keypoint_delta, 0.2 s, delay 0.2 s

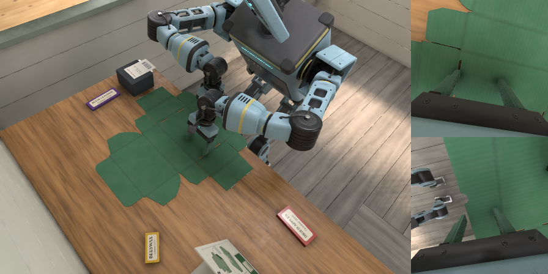R 70 926 825, -8 99 -7, -73 -10 -68, 60. L 32 923 641, -16 97 -15, -68 0 73, 84. Base. Camera 939, 6 81 59, 100 -7 0

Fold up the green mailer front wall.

R497501498500500500500500500 L498518500500500503506499497 B500500500
